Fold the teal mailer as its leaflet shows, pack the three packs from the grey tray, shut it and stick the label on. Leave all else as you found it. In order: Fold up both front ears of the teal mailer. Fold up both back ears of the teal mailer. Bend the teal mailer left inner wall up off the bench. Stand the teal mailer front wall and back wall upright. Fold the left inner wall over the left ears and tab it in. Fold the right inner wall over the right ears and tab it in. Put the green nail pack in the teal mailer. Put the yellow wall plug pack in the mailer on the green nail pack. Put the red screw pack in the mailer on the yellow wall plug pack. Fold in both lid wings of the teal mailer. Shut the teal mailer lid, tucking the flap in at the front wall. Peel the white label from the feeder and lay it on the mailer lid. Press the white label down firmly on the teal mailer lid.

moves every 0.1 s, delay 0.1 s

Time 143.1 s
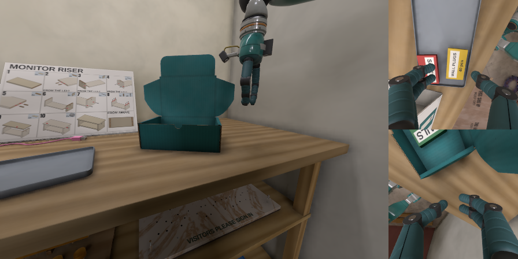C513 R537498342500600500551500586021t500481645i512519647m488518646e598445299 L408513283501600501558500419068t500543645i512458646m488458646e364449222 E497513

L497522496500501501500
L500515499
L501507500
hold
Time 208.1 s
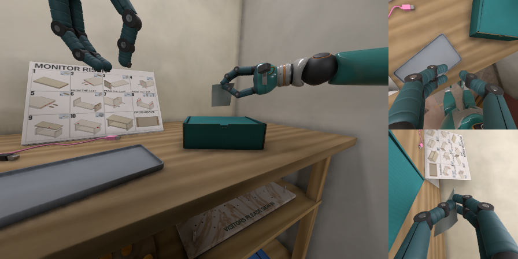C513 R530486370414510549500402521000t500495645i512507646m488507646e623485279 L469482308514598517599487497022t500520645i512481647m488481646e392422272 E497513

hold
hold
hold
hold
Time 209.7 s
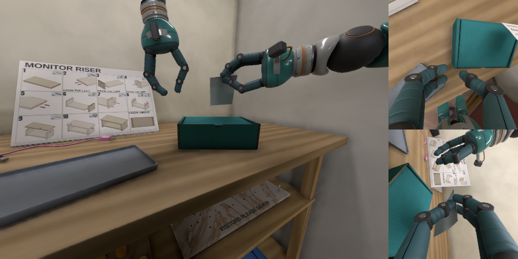C513 R525483350415512551500403524000t500495645i512507646m488507646e631473270 L488492350517599503599484497022t500520645i512481647m488481646e422433296 E497513

L519509540497500499500
L515508532
L511505523499500500500
L505501513
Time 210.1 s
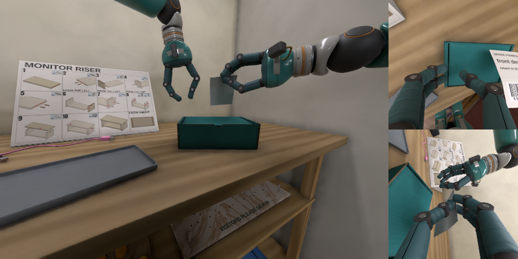C513 R525483350415512551500403524000t500495645i512507646m488507646e631473270 L494495361517598499598483497022t500520645i512481647m488481646e440441302 E497513

hold
hold
L499500500
Ri500497499
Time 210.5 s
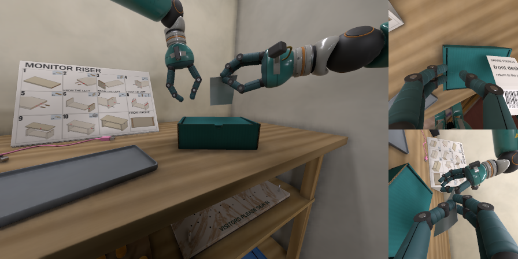C513 R525483350415512551500403524000t500495645i512507646m488507646e631473270 L494495362517598499598483497022t500520645i512481647m488481646e441441303 E497513

hold
R500503500500499501500 L503500500
R500508499500498502500 L508501501
R501515499500496503500 L513502502
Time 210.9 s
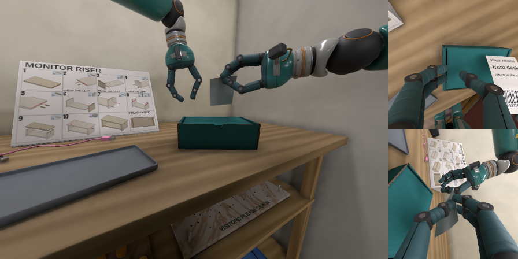C513 R525485350414511549501403524000t500495645i512506646m488507646e631477270 L496496363517598500598483497022t500520645i512481647m488481646e443442303 E497513

R502520499501495503500 L518503502
R502522498499496503500e496533495 L518504502500499500500
R501519496496497503500e498518496 L514503502
R500516494494498502500e500507496 L509501501
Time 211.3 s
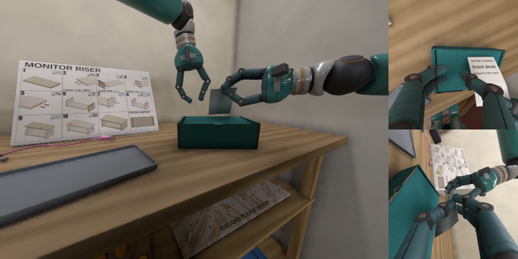C513 R526493348410508544504404526000t500495645i512506646m488507646e629490268 L503497364517599499598483498022t500520645i512481647m488481646e450443303 E497513

R500514494492500500500e502499497
R500514494489500500500e503494498
R500513495487500500500e502491501
R500510496485500500500e502488502
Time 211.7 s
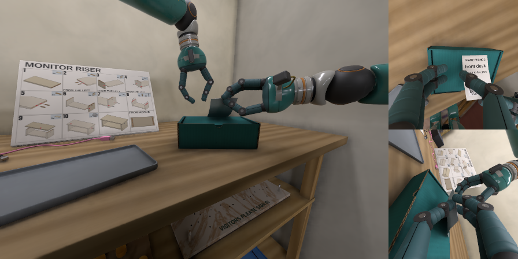C513 R526500346410515541505410544000t500495645i512506646m488507646e630489267 L504497364517598500598483498022t500520645i512481647m488481646e451444303 E497513

R500509496483500500500
R500507497485500500500
R500506498487500500500
R500504498491500500500
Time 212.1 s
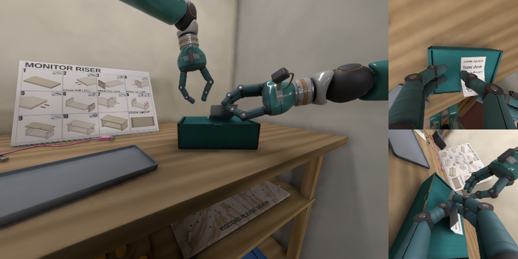C513 R526503344410523537506422562000t500495645i512506646m488507646e630483269 L504497364517598500598483498022t500520645i512481647m488481646e451444303 E497513

hold
hold
R500500500
hold
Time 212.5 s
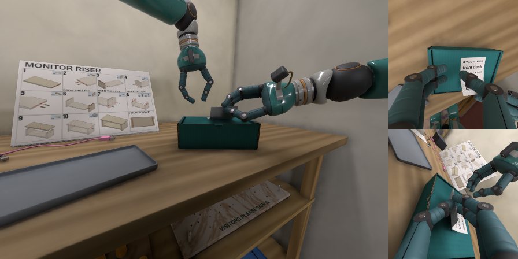C513 R526504344410523537505423563000t500495645i512506646m488508646e630482269 L504497364517598500598483498022t500520645i512481647m488481646e451444303 E497513

hold
hold
R499500500
hold
hold
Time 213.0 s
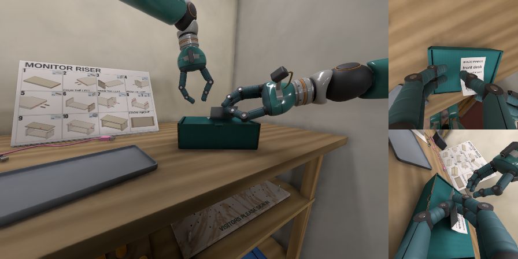C513 R526504344410523537505422563000t500495645i512506646m488508646e630482269 L504497364517598500598483498022t500520645i512481647m488481646e451444303 E497513

hold
R500499500500501500500 L510502499502500500500
R500499501500502500500 L522505498505500500500
R500499501500503500500 L533507497507500500500
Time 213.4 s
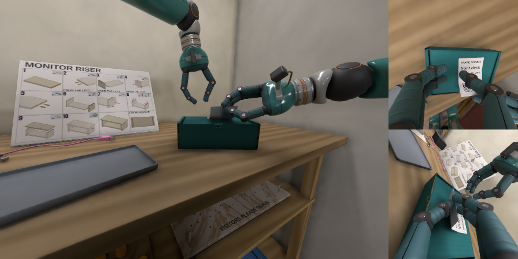C513 R526503344411523538507423563000t500495645i512506646m488508646e630482269 L509498363517598503598483497022t500520645i512481647m488481646e453444303 E497513

R499500500499503500500e501495500 L539509496508500500500e519497496
R499501500498502500500e501492501 L536511495506500499500
R500502500498501500500e500495501 L528513494
R500502500 L518514496500500500500
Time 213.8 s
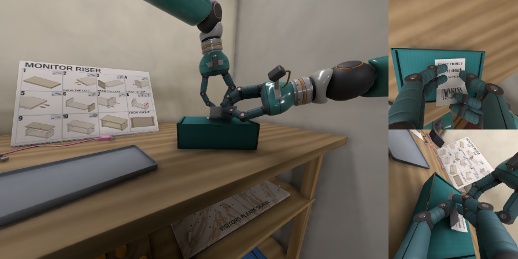C513 R525504344412524540509424564000t500495645i512506646m488508646e631479270 L524503361518598511598482496022t500520645i512481647m488481646e462444302 E497513

R500502499499500500500 L512514497499500500500
L507513498498500500500
R499500500499500500500 L502510499
R499500500 L500509500
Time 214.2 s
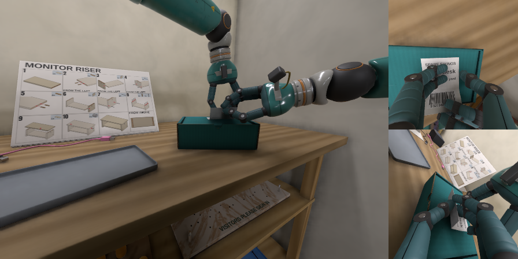C513 R525504344412525540509425566000t500495645i512506646m488508646e631479270 L527508360518598509598483496021t500520645i512481647m488482646e465448301 E497513

L499510501499500500500
L500511500
L501510500m500496502
Rt500503499m500498499 L501510500m500495503
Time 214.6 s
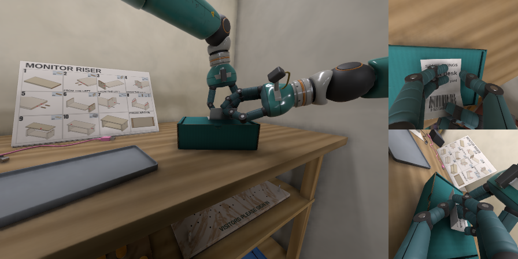C513 R525505344412525540509425565000t500495645i512506646m488508646e631479270 L527510361517598508598483497019t500520645i512483646m488485644e466449302 E497513

Li500498501m500494504
Li500497501m500493504
L502509500i500496501m500492505
Lm500491505
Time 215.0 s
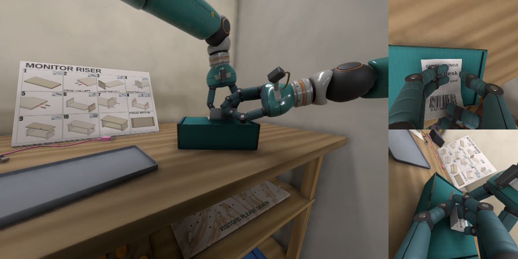C513 R525505344412525540509425565000t500495645i512506646m488507646e631479270 L527510361517598508598483497019t500520645i512483646m488485644e466450302 E497513

Rt500501500i500499500m500499500 Li500495501m500490505
Rt500499500i500501500m500501500 Lm500489505
Rt500498500i500503500m500502500 Li500496501m500488505
Rt500496500i500504500m500504500 Lm500488505
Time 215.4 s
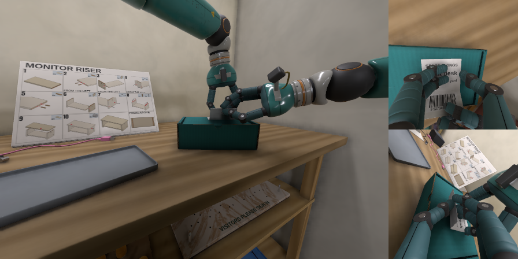C513 R525504344412525540509425565000t500494646i512507646m488508646e631479270 L527509361517598508598483497020t500520645i512481646m488484645e466450302 E497513

Rt500495500i500505500m500505500 Lm500487506
Rt500490499i500506500m500506500 Li500497502m500486506
Rt500490499m500504500 Lm500486506
Rt500492499 Lm500485505
